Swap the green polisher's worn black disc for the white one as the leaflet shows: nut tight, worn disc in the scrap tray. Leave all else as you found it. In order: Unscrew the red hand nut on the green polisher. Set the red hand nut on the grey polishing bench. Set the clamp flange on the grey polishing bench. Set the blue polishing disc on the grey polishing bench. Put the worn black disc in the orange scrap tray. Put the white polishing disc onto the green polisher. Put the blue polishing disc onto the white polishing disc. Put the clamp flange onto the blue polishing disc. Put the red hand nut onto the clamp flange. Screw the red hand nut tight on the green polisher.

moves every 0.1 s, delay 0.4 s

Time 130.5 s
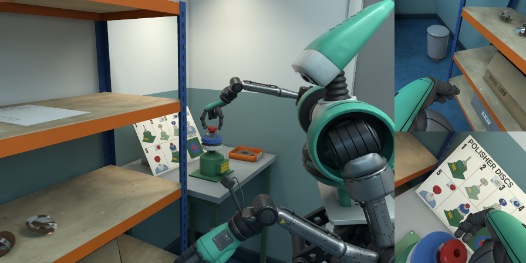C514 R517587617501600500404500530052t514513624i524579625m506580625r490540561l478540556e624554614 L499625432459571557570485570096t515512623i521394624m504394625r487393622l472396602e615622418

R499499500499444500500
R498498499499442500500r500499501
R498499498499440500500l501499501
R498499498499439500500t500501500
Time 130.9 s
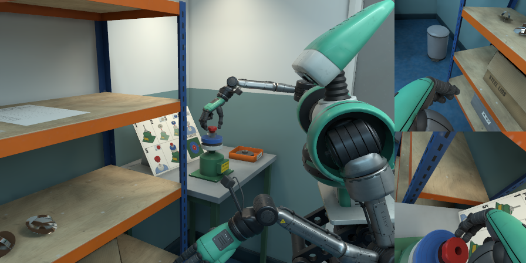C514 R518587618501600501411501454051t515514624i524580625m506580625r490541565l478540557e619543613 L499625432458571557570485570096t515512623i521394624m504394625r487393622l472396602e615621418

R499500498499454500500t500506500i500494500m500494500
R499500498499477499500t500512500i500489500m500489500
R501500499500495499500t501505499i500498500m500498500r500500499
R501499500501501499500t501513497i499495499m500496498r500500498l500501498
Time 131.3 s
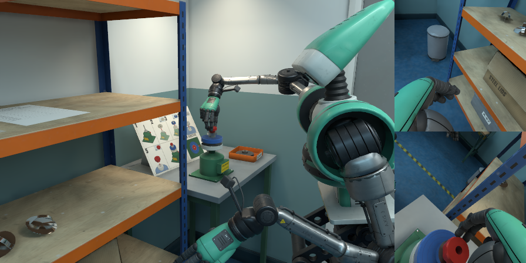C514 R518587618500600501470501405051t515514624i524580625m506580625r490540566l478539559e597533609 L499625432459571557570485570096t515512623i521394624m504394625r487393622l472396602e615621418

R501500501501516499500t502524493i499490497m500491496r500500497l500500497
R500500500500538499500t503529491i499486497m499486495r500500497l501500497
R501499501500554500500t503527492i499486497m499487496r500500497l501500497
R502499501500560501500t504529491i498483497m499484496r500500497
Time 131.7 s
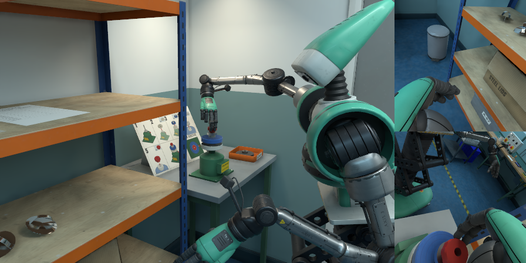C514 R517587617499600500511500401039t515520625i524575625m506574626r490540566l479539560e583534604 L498625432459571557570485570096t515512623i521394624m504394625r487393622l472396602e615621418

R502499501500560501500r500500497l500500498
R501500500500558501500i498482496m500483495r500500497l500500498
R500501500500555500500
R500501500500553500500r500501497l500501498
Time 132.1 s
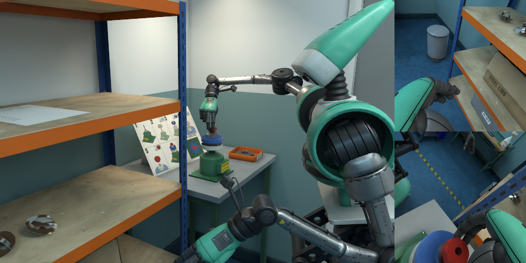C514 R517587618501600501468501405036t514523623i524575625m506574624r490540563l479539556e596534609 L498625432459571557570485570096t515512623i521394624m504394625r487393622l472396602e615621418

R499501500500553501500
R499500500501555501500
R499500500501557500500r499501499l500501499
R499500501501557500500
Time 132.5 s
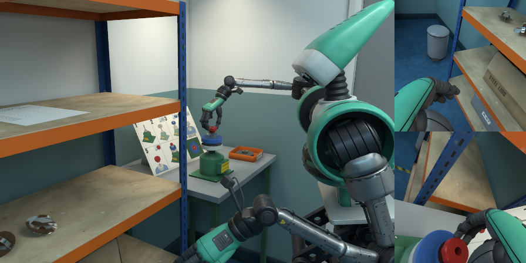C514 R518587618501600500410501456036t515523624i524575625m506574625r491539559l479539554e619543613 L498625432459571558570485570096t515512623i521394624m504394625r487393622l472396602e615621418

R499500501500558500500
R499499501500559500500t503531490m500487496r500502499l500501499
R499499502501560500500
R498499502501560499500
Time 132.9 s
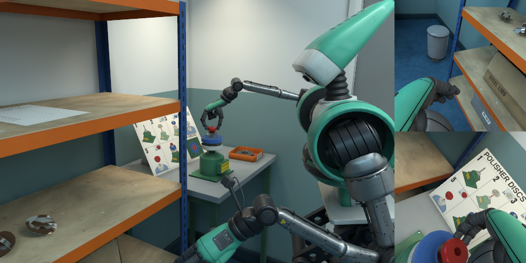C514 R518587617500600500404500529036t515522624i524574625m506573625r490541557l479541552e624554614 L499625432458571557570485570096t515512623i521394624m504394625r487393622l472396602e615621418

R498499502501558499500t502526493i498488498m499490497
R498499501501539499500t501511498i499496499m500496499
R499499501501514500500t501500500i500501500m500501500
R500499502500482500500t502500500i501502500m500501500e516511508
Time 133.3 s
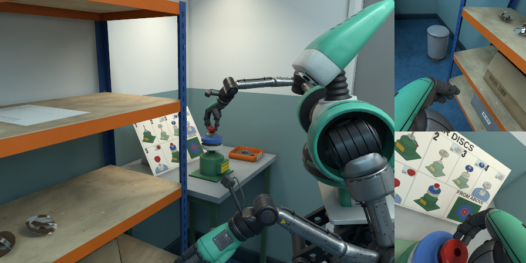C514 R518587617499600499455501589036t515521624i524573625m507572625r490542556l478542551e614532611 L499625432458571557570485570096t515512623i521394624m504394625r487393622l472396602e615621418

R501500502500457499500t503500500i500503500m500502500
R501501501500443499500t502500500i500504500m500503500
R501501500500440499500t500497499i500506500m500506500r500499501l500499501
R501501500500440500500t499495499r500500503l500500503
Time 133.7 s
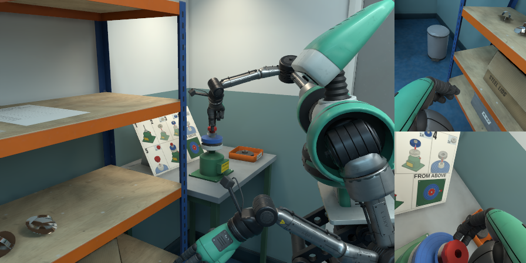C514 R517587617499600500507500600038t512519624i524572625m507573625r490543556l478542551e599521604 L498625432459571557570485570096t515512623i521394624m504394625r487393622l472396602e615621418

R500501500500441500500t499496500r500499504l500499504
R499501500500441500500t500499500r500497505l501498506
R499500500500442500500r500498506
R500500500500444500500t500501500i499500500l500500502
